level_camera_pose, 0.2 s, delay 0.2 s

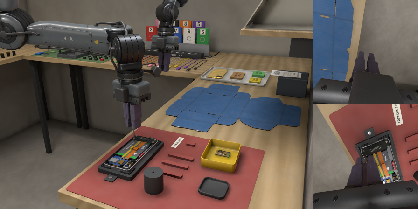R -74 355 750, 0 100 0, 78 -1 -63, 12. L 20 299 1120, -8 99 -15, -90 0 44, 10. Base. Camera 426, -1 37 93, 100 2 0
R482589438500600500578499437012 L505575530492599485410500544010 B500500500

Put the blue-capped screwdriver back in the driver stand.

R482585436500600500578500438000
